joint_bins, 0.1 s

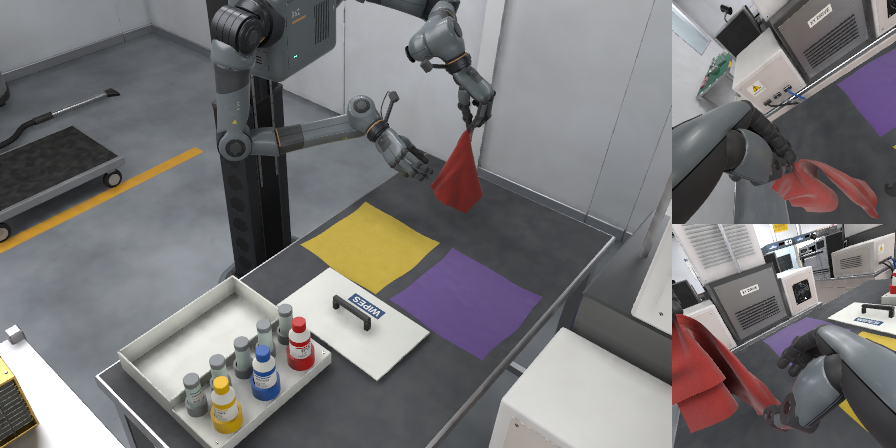R joints -6 12 -45 110 -55 -65 134, 519 -62 137, 73 37 -57, 50 -87 7, 50, tips 17 14 123, 27 80 125, 6 80 125, -13 40 66. L joints 66 39 -63 106 41 -85 75, 606 -5 259, 0 0 -100, -100 4 0, 0, tips 15 -43 123, 24 -51 124, 6 -51 125, -14 -43 56. Torso joints 729. Base. Camera 1067 -1325 1039, -42 65 -63, 84 54 0

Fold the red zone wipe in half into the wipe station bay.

129 127 127 127 128 126 129 133 128 128 128 128 128 128 128 128 128 128 128 128 128 128 128 128 128 128 128 0 128 128 128 128 128 128 128 128 128 128 128 128 128 128 128 128
